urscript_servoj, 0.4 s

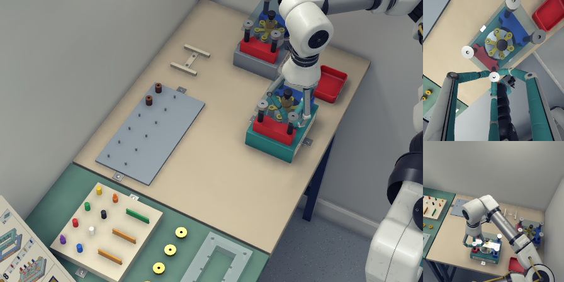R joints 116 67 -93 121 -75 100 36, 392 -240 142, 0 0 -100, -94 -34 0, 18, tips 0 -15 197, 16 7 199, -12 9 198. Torso joints 279. Base. Camera 48 793 1439, 29 -53 -80, -85 -52 4
servoj([2.0185, 1.1657, -1.6196, 2.1120, -1.3111, 1.7371, 0.6209])
rq_move(228)
set_thumb([0.000, -0.015, 0.197])
set_index([0.016, 0.007, 0.199])
set_middle([-0.012, 0.009, 0.198])
set_torso([0.279])
set_base([0.000, 0.000, 0.0000])

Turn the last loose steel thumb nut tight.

servoj([2.0623, 1.1744, -1.6608, 2.1133, -1.2991, 1.7254, 1.2105])
rq_move(182)
set_thumb([0.000, 0.020, 0.182])
set_index([-0.035, -0.017, 0.169])
set_middle([0.030, -0.019, 0.172])
set_torso([0.278])
